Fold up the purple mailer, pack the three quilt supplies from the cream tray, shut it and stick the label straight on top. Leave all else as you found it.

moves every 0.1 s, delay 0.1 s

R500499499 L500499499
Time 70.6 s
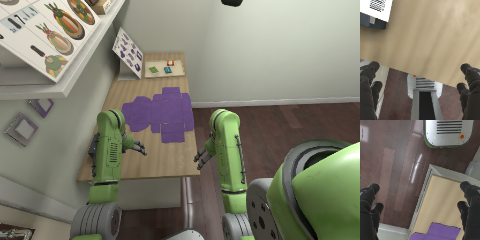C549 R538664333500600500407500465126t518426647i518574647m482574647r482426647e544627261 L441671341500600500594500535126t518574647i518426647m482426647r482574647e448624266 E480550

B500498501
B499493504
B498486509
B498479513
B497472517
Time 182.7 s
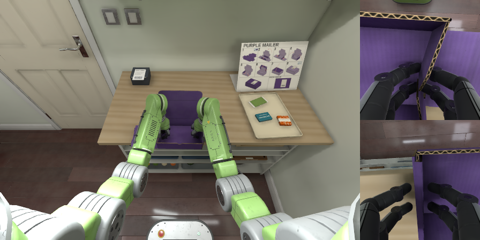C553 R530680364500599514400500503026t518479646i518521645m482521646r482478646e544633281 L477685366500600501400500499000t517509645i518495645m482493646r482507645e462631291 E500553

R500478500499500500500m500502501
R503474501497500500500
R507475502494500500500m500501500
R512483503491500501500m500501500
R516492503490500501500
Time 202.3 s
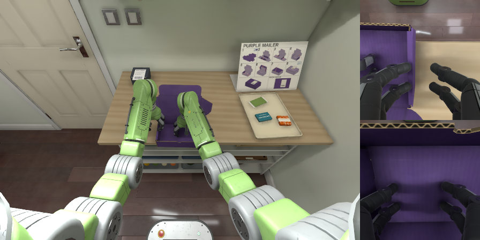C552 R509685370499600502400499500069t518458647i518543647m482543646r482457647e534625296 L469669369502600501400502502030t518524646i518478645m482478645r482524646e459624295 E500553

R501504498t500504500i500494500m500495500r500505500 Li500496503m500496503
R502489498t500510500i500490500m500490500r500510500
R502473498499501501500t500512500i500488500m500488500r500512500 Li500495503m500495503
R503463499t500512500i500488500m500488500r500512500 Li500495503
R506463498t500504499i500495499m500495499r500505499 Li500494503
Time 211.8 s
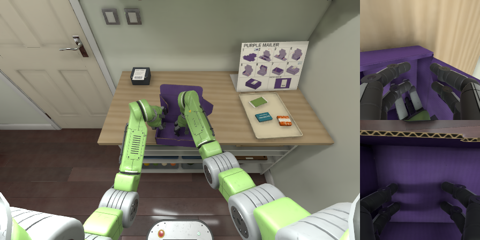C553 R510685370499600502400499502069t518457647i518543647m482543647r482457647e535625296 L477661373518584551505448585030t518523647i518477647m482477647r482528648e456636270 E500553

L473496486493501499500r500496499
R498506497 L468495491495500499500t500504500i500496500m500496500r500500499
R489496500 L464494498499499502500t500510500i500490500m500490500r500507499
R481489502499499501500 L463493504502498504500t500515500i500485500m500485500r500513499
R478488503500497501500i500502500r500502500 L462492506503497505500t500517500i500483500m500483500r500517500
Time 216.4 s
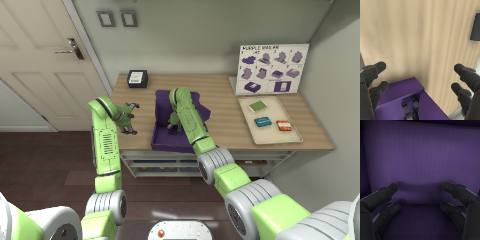C553 R501681370498600501400498499070t518457647i518543647m482543647r482457647e530622297 L445655368510587549505450587110t518563647i518437646m482437646r482564646e449634268 E500553

B505498500
B505498500
B505498500
B505498500
B505498500
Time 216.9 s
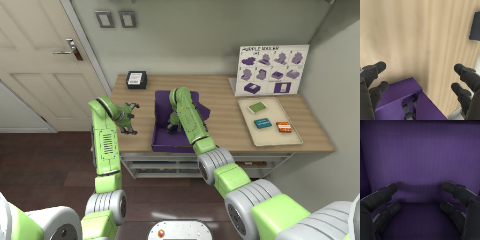C553 R501681370498600501400498499070t518457647i518543647m482543647r482457647e530622297 L445655368510587549505450587110t518563647i518437646m482437646r482564646e449634268 E500553

B505498500
B505497501
B505497501
B504498500
B504498500
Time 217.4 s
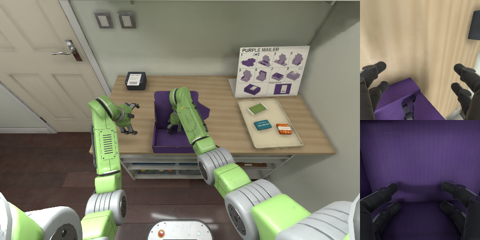C553 R501681370498600501400498499070t518457647i518543647m482543647r482457647e530622297 L445655368510587549505450587110t518563647i518437646m482437646r482564646e449634268 E500553

B505498500
B505498500
B504498500
B504498500
B504498500
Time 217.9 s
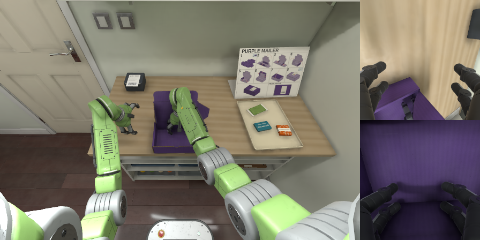C553 R501681370498600501400498499070t518457647i518543647m482543647r482457647e531622297 L445655368510587549505450587110t518563647i518437646m482437646r482564646e449634268 E500553

B504498500
B503499500
B503499500
B503499500
B503499500
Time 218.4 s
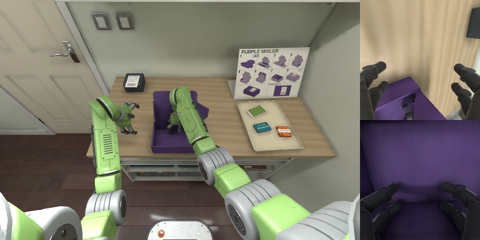C553 R501681370498600501400498499070t518457647i518543647m482543647r482457647e531622297 L445655368510587549505450587110t518563647i518437646m482437646r482564646e449634268 E500553

B503499500
hold
B502499500
hold
hold
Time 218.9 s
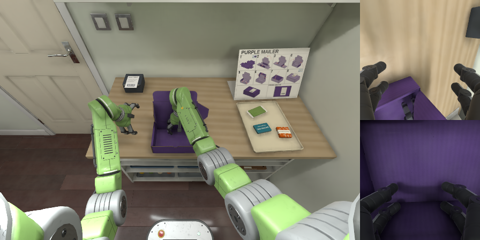C553 R501681370498600501400498499070t518457647i518543647m482543647r482457647e531622297 L445655368510587549505450587110t518563647i518437646m482437646r482564646e449634268 E500553

B501499500
hold
hold
hold
B502499500
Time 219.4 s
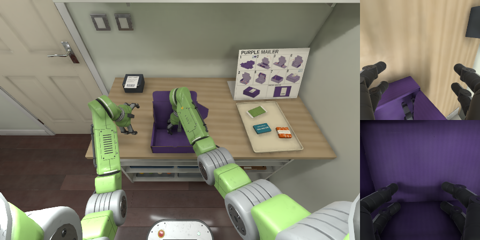C553 R501681370498600501400498499070t518457647i518543647m482543647r482457647e530622297 L445655368510587549505450587110t518563647i518437646m482437646r482564646e449634268 E500553

B504498500
B505498500
B506497500
B508497500
B509496501
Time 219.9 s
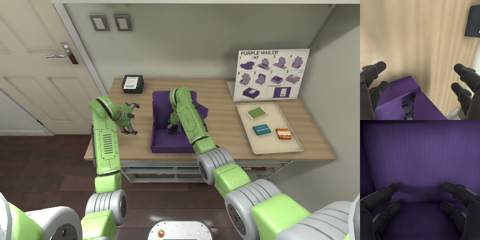C553 R501681370498600501400498499070t518457647i518543647m482543647r482457647e530622297 L445655369510587549505450587110t518563647i518437646m482437646r482564646e449634268 E500553

B509496500
B509496500
B509496500
B509496500
B509496500
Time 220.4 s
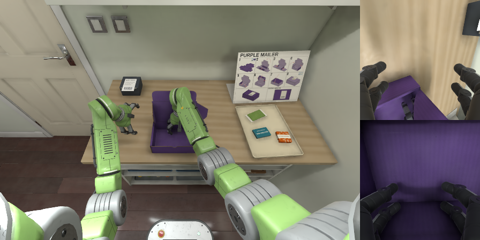C553 R501681370498600501400498499070t518457647i518543647m482543647r482457647e530622297 L445655368510587549505450587110t518563647i518437646m482437646r482564646e449634268 E500553

B508496501
B507496501
B506497500
B505498500
B503499500
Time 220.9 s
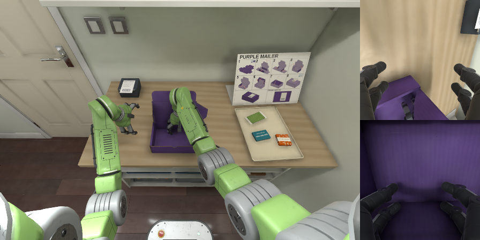C553 R501681370498600501400498499070t518457647i518543647m482543647r482457647e530622297 L444655368510587549505450587110t518563647i518437646m482437646r482564646e449634268 E500553

B502499500
hold
B501499500
B502499500
B504499500
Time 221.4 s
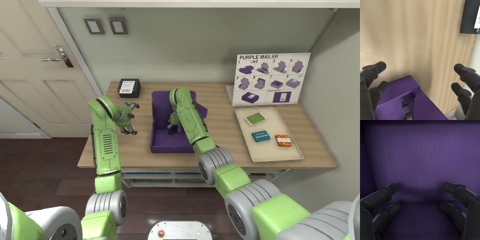C553 R501681370498600501400498499070t518457647i518543647m482543647r482457647e531622297 L445655368510587549505450587110t518563647i518437646m482437646r482564646e449634269 E500553

B505498500
B507497500
B508496500
B508496500
B508496500
